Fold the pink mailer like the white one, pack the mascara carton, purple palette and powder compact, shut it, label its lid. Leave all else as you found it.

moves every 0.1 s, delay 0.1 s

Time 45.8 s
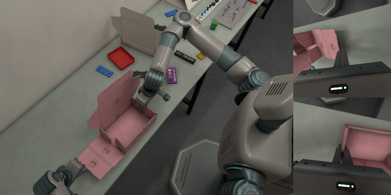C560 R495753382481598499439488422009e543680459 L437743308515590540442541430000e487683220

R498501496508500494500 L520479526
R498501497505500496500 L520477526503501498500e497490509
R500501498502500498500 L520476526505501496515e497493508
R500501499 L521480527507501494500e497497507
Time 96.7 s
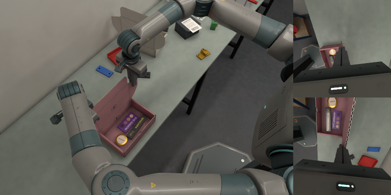C560 R486714396500600500421500561002e556636442 L443714341500600500421500561002e485632267

R505499496500516500500 L506499498500484501500
R506499494500525501500 L508499497500475500500e500496501
R506499493500530500500e500495498 L509499498500470500500
R506499492499533500500 L510499498500467500500
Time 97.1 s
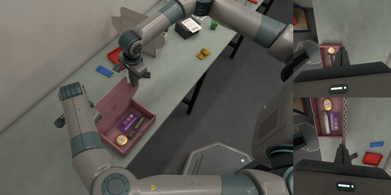C560 R487714394500600501439499579002e557635442 L445714340500600501408500539002e485630265

R505499491499534501500 L511499498500466500500
R505500490500535501500 L512499499500465500500
R505500489500535502500 L513499499501465501500
R504500489501535503500 L513499500502465501500e501495496
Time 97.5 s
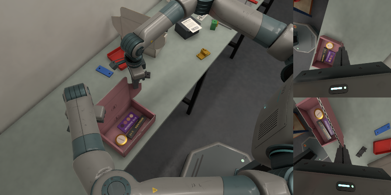C560 R489714391499600501476499597002e556633442 L448714339499600501400499498002e485629262

R504500488501535504500 L514500500503466502500e501494495
R504501488501535505500 L514500501504466502500e502494492
R504501487501534506500 L515501501505466503500e502495490
R504502487502534508500 L515501501506467503500
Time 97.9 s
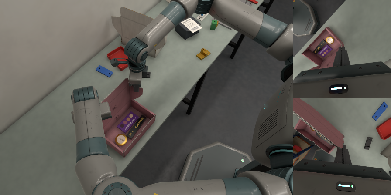C560 R490714387495600504518497598002e556631440 L452714339494600505410497457002e486626258

R504503487502533509500 L515502501508467504500
R505504486503532512500 L516504500510468506500
R507506486504529515500 L517506499513470508500
R510510485508523520500 L518510495516477512500
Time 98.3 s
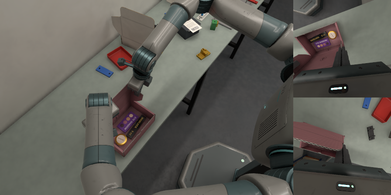C560 R491716382484598512555498584002e554628437 L457716339483598513433498426002e488625251

R514514485512515523500 L519514491519485516500
R516517486515508524500 L518517489519492519500
R516519488516504523500 L518519489518497520500e508542459
R514520490516502523500 L515520491517499520500e510560460
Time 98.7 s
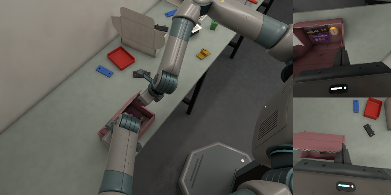C560 R496721377460586531565503576002e549627428 L463721336459586532443503418002e491634235

R513521492516501522500 L512521492516499521500
R511521493516500521500e477529451 L511521493516500520500
R509519494515500519500e480531452 L509519494514500518500e517559475
R508516496512500516500e485531458 L507516496511500515500
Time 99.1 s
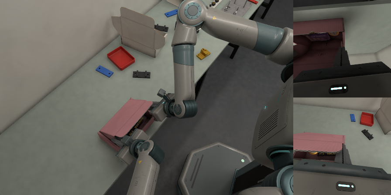C560 R499729374440565546564505576002e541636412 L467729333440564547442506418002e496657222

R505510497508500511500 L505510498507500510500
hold
L501500501
hold
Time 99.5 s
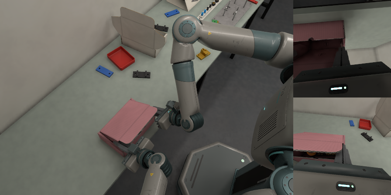C560 R500731373435556551564505577002e538641406 L468731332434555551442506419002e498665219

R501499501
L501499501500500500526
hold
hold
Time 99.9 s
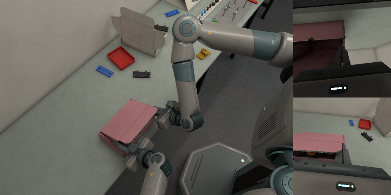C560 R500731373435556551564505577002e538641406 L468731332434555551442506419028e498665219

L501499500499500500500
L502498499
L508493494499501501500
L514488489498501501500
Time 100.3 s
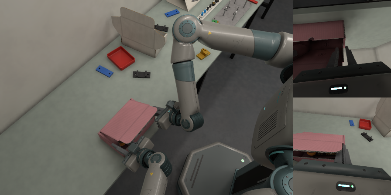C560 R500732373435556550564505577002e538641406 L469731332434556551442506419028e499665219

L520483485498501501500
L519482483498501501497
L510485478499501501497
L498488474498503500508e519482467
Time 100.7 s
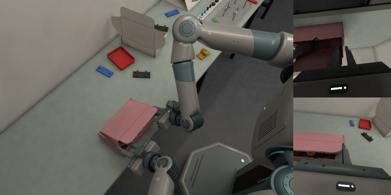C560 R500731373435556551564505577002e538641406 L474725325434556551441503420025e502662212

L487488473495510497500e525469460
L483484477492518494521e527459460
L487481486491522493500e521459471
L493480495492522492500
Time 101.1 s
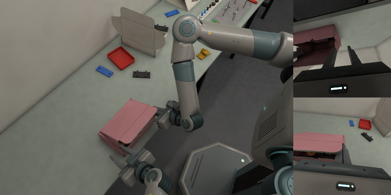C560 R500731373435556551564505577002e538641406 L469721317447564556428501431046e511650199

L498481500492521492500
L499483502491520493513
L499484502491519494500
L499484501491519494500e493473512
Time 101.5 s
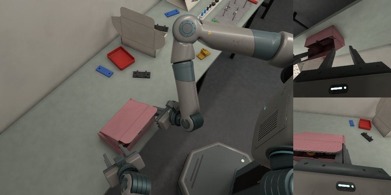C560 R500732373435556551564505577002e538641406 L468715317467573560413501451059e511638199

L500485501492518493500e492481513
L502485503491521492514e488492516
L505483508489526491500e480497525
L509483513487531490514e472495538
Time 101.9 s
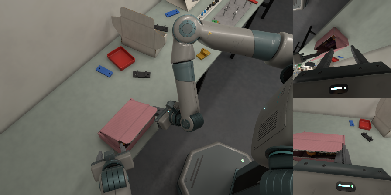C560 R500731373435556551564505577002e538641406 L467710317489582556404505474073e508633204

L515486523486535489500e464487556
L520490533485537488516
L524494541484538488500
L526497546484538488515
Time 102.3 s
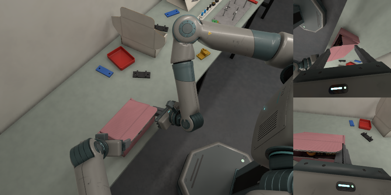C560 R500732373435556551564505577002e538641406 L472706327523590538403518515103e495629227

L527499547484537489500
L527502544485535490508e477501605
L528510537487530492500
L527519526490522494500
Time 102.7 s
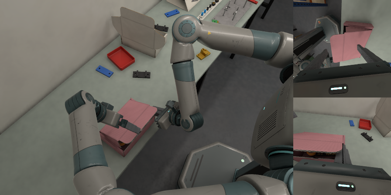C560 R500732373435556551564505577002e538641405 L482707343544589506421536550126e486629262

L524525513494512497500
L519526504498505499500
L514521499
L509514499
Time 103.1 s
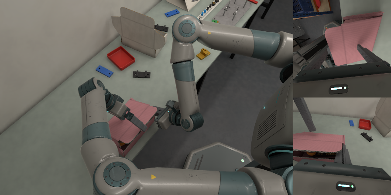C560 R500731373435556551564505577002e538641405 L489716346547588496428541556126e485634271

L505506500e499504503
Le500499504
hold
hold
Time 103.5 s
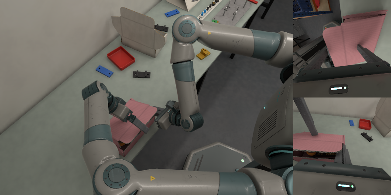C560 R500732373435556551564505577002e538641405 L490718346547588496428541556126e485634271

hold
R501498500500500501526
hold
hold
hold
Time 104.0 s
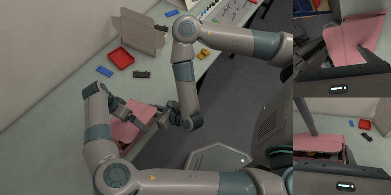C560 R500731373434556551564505577028e538641405 L490718346547588497428541556126e485634271

R504498499
R509493495501500500500
R516488491501499499500
R520483487502499499500
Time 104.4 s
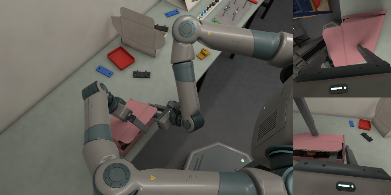C560 R502730372434556551564505577028e538641404 L490718346547588497428541556126e485634271

R522482489502499499500
R524485497501499499500
R523490509498499499493e504491513
R516495524491497497500e514485546
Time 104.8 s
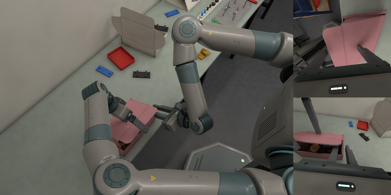C560 R509725369434556551563503578023e538638403 L490718346547588497428540556126e485634271

R505498532482494495495e528477576
R490498529474491493500e543474598
R479498521469489491494e557477605
R470498513467487490500e565492599
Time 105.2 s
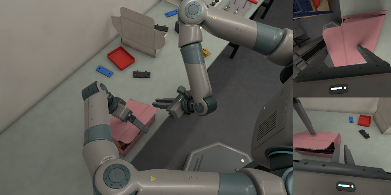C560 R510724379435569531557517580009e551630432 L490718346547588497428541556126e485633271

R464498508465487491500e569516592
R459498505466487491500e562531575
R453501501469488493500e540530545
R449505496472489494500e516516517
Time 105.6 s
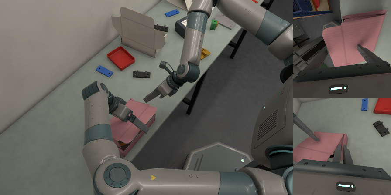C560 R497724382443582491549542576009e571637459 L490718346547588497428540556126e485633271

R445508490475491495497e494513496
R441510485479493496500e483530487
R438513482481494496495e478553481 Le499505504
R438518479483494496500e475569473
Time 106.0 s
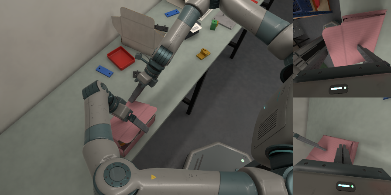C560 R477727379451579462545560566000e568645456 L490718346547588497428540556126e485633271

R445523478484495497500
R463525478488496498500
R484528481493498499500
R499525486
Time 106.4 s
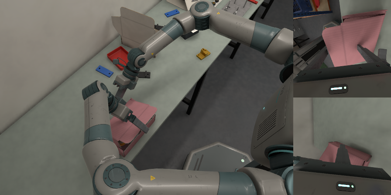C560 R460736373457573446544569558000e561665447 L489718346547588497428541556126e485634270

R505519490
R505510496
hold
R502500499
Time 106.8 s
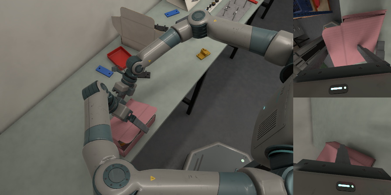C560 R460742370457572445544569557000e561669446 L490718346547588497428540556126e485634270

hold
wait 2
R503499498 L498500503498500497500
R504499497 L496500507496500495500
R504499497 L495501508
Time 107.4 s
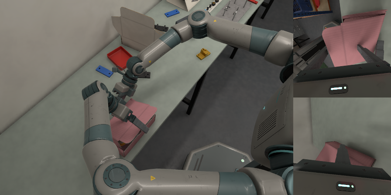C560 R461742369457572445544569557000e561668446 L489718346548587496429542556126e485635273

R504500498 L497502506
L499501503
L499502501501500501500
L499502502502500503500
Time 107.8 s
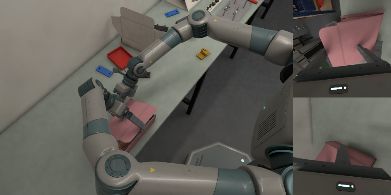C560 R461742369457572446544570557000e561668446 L488718348551586493430546555127e485637276

L499503502504500505500
L499504501505500507500
L499504501506499508500e501492486
L499504501508499510500e501491482
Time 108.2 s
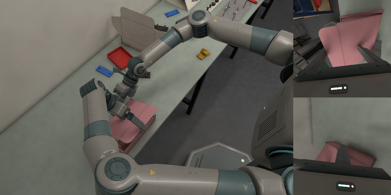C560 R461742369456572446544570557000e561668446 L488719348547588496428541556127e485635273

L499505502509500512500
L499506502509500513500
L498507502510500513500
L497508503510499513500
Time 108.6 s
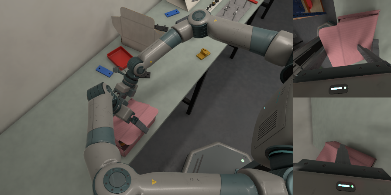C560 R461742369456572446544569557000e561668446 L489720348536593504424527559127e485632265

L496508503510499512500
L495508504510499512500
L494508505510500512500
L492508505509500512500
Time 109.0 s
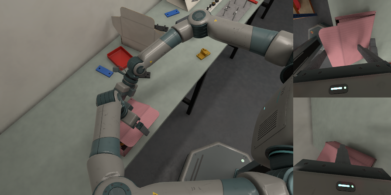C560 R461742370456572446544569557000e561668446 L488723348524596514422511561128e486632258

L492508504509500511500e502499486
L493508502509499511500
L495508502509499511496
L495508503508500511500
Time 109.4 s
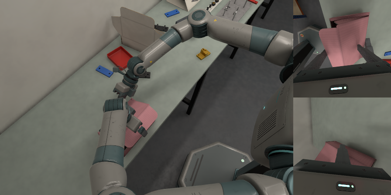C560 R461742369456572446544569557000e561668446 L486727349512596523421495561126e487631253

L496508503507500510500
L498505503505500508500
hold
L500499501502500502500
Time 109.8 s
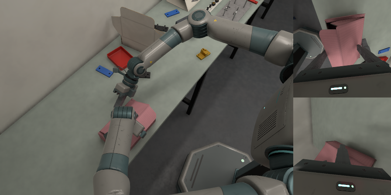C560 R461742369457572446544569557000e561668446 L485729349502595530422483560123e487632250

L500499501
hold
hold
hold
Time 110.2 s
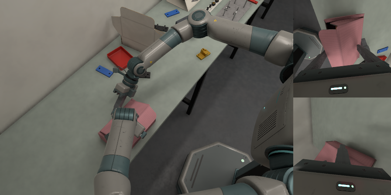C560 R461742369457572446544569557000e561668446 L485729349502595531422482560123e487632250

L498502502502500503493
L497504503504500505486
L496506504505500507500
L496505504506500508492
L496505504506500508500
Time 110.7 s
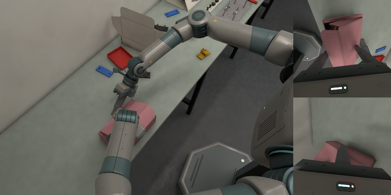C560 R461742369457572446544569557000e561668446 L483730351496593536424474559103e487634248

L498507503504500506490
L497506503503500503500
L499508501501500500490
L499507501499500498490
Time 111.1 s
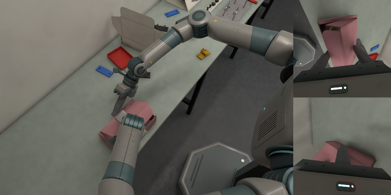C560 R462742368457572445544569557000e561668446 L481731352488590542427464557087e487636246

L503510499496500496490
L503511498494500493500e497496514
L507514496492499490491
L508515495491499488490
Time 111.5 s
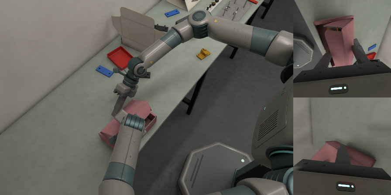C560 R462742368457572445544569557000e561669446 L480730353487589543427462557077e487634247

L510518493489499486497
L511518492488500484500
L508513494489500485500
L508508494488500485500
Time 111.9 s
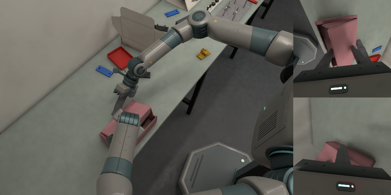C560 R462742369457572445544569557000e561669446 L482733352497594535424475560075e486634251

L509506494488499484508
L511508493488499484500
L512508493489499485514e496508522
L513511492490500487500
